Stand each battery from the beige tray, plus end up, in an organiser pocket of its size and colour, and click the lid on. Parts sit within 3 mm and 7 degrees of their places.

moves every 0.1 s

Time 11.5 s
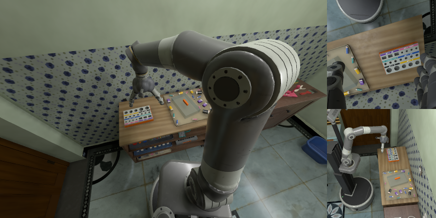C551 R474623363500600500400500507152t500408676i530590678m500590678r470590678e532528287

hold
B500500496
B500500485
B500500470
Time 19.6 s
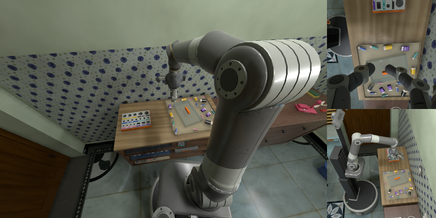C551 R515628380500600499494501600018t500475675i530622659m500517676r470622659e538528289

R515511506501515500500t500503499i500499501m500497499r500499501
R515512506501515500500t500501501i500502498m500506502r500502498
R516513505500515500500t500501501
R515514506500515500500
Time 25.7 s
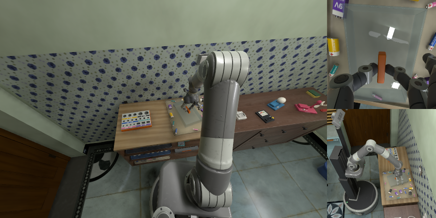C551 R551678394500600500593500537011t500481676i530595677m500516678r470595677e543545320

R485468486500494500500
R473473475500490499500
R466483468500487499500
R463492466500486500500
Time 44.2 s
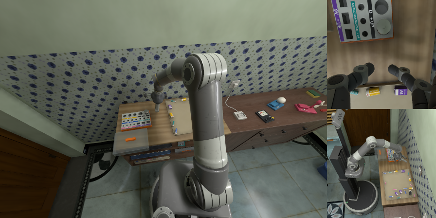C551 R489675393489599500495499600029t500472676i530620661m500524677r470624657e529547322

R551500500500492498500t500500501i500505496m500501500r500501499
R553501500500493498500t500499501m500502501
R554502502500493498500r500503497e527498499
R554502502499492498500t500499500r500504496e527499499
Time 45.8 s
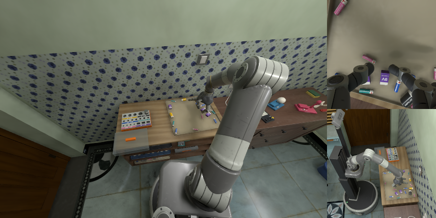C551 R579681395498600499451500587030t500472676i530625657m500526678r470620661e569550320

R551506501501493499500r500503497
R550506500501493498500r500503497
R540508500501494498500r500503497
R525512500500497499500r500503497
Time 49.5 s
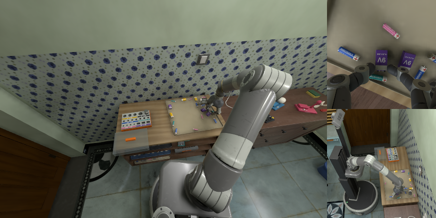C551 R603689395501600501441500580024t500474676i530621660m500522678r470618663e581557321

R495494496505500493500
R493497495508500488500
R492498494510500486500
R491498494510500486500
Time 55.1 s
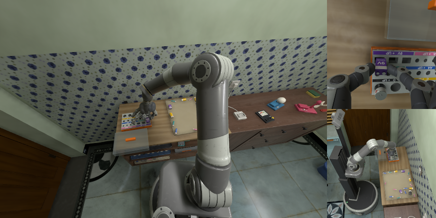C551 R469679370489599493403488481024t500474676i530612667m500521678r470612667e536549325

R501504500i500502499r500502499
R502503502r500502499
R502502502501500500500
R501502499506501498500
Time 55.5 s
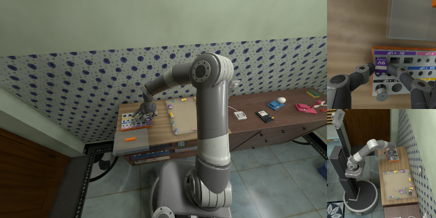C551 R469680371488599495403487481023t500474676i530614665m500521678r470614666e536549325

R499502495510501496500
R496501492512501496500i500501499r500501499
R497501493511500496500
R498501495506500498500
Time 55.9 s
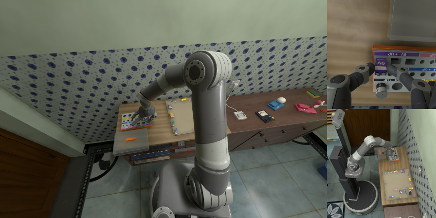C551 R469681369494599510402496481023t500474676i530615665m500521678r470614665e529543317

R499501497503500499500
R499501498
Rm500498500
hold
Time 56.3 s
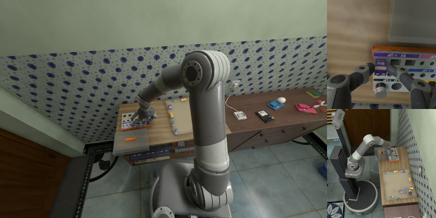C551 R469681368495599513402497481023t500474676i530615665m500521678r470615665e527543316

hold
Rt500501500m500499500
Rt500499500m500500499
Rt500498500m500502500
Rt500498500
Rm500502500
hold
R501496500499500500500
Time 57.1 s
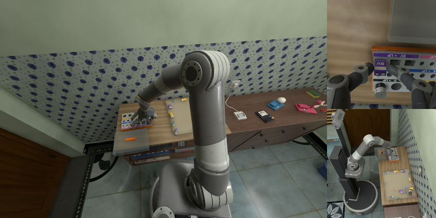C551 R468681368495599513402497481028t500472676i530615665m500523678r470615665e527543316

R501488501
R500485502497500499500m500501500
R499487503493500497500t500501499i500505496r500505496
R499490504491500496500t500506499i500510492m500496500r500510492
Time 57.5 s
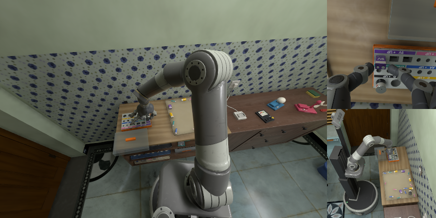C551 R469675369498600506402499481028t500472676i530617663m500524678r470617663e529543316

R499493504493500497500
R499496502496500498500t500505500
R500499500498500499500t500505500m500496500
R500500500t500504500
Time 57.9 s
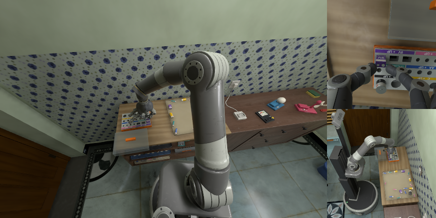C551 R468674369500600500402500481017t500479676i530625657m500519678r470625657e529545319

Rt500502499i500499501m500497499r500499501
Rt500503500i500501500m500498500r500500499
Rt500504500m500496500
Rm500497501r500501499
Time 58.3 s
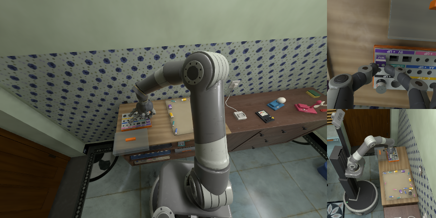C551 R468674369500600500402500481010t500482675i530625657m500515678r470624657e529545319

Rt500504500m500496500
Rt500504500m500496500
Rt500504500m500495500
Rt500504500m500496500
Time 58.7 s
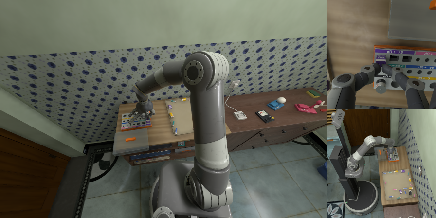C551 R468674369500600500402500481002t500486675i530624657m500511678r470625657e529545319

Rt500504500m500495500
R500502500t500504500
R500507500t500502499i500499500m500495498r500499501
R500511500t500503499i500497503m500494498r500493506
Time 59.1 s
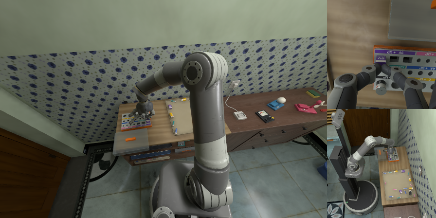C551 R468676370500600500402500481000t500488676i530622659m500508677r470624657e528545320

R500512500i500496504
R502516500i500497502r500493506
R503518500i500497502r500494505
R504520500t500507498m500491497
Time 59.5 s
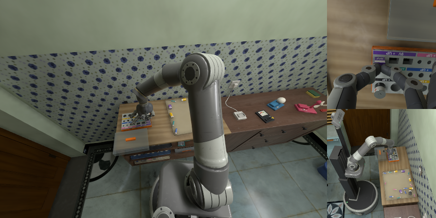C551 R467679370499600500402499481000t500488676i530614666m500507677r470616664e527547322

R503521500t500510496i500499500m500486494r500495503
R503518500i500499501r500495504
Ri500499501r500493505
Ri500499500r500492505
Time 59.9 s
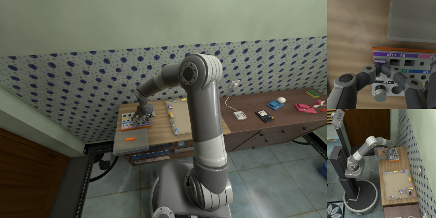C551 R467681370499600501402500481000t500489676i530610669m500507676r470609670e526548323

Ri500499501r500497502
Ri500498501
R502514500i500495503
R502515500i500496502
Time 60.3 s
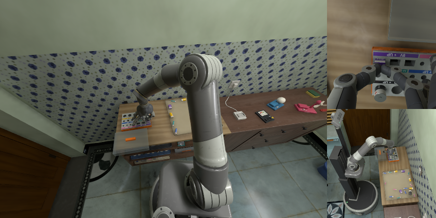C551 R467681370499600501402500481000t500488676i530606671m500507676r470606672e526548323

R502517500i500496502
R502518500i500496502
Ri500495502
R502518500
Ri500496502
Ri500495502
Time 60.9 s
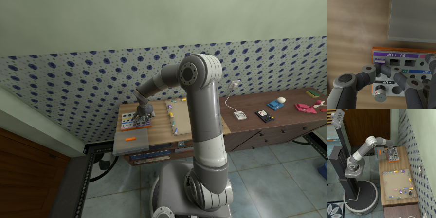C551 R467681370500600501402500481000t500489675i530598675m500507676r470606672e526548323

hold
R502512500t500506497i500500499m500490497r500504497
R502501501t500492500i500514493m500507501r500505496
R509488506t500478501i500526485m500525503r500513490
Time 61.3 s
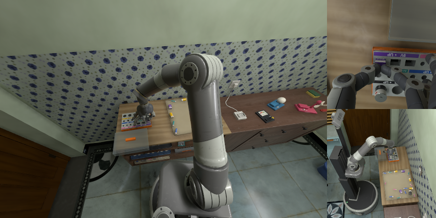C551 R469680370500600500402500481001t500485675i530604672m500510676r470606672e527548322

R519476514501499500500t500474501i500521487m500531502r500514490
R529475523502497501500t500477501i500513490r500512491
R537487529503497501500t500487500
R540497534503497501500i500505496r500505496
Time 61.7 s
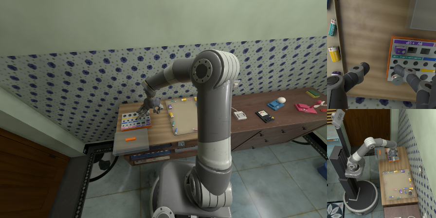C551 R482672381499600504403500477054t500461676i530619662m500538678r470616665e535544319

R541501534503497500500i500505496r500505496
R542502534503497500500i500505496r500505496
R542503534503497501500r500505496e524508509
R543504535503497501500r500505495e525510510
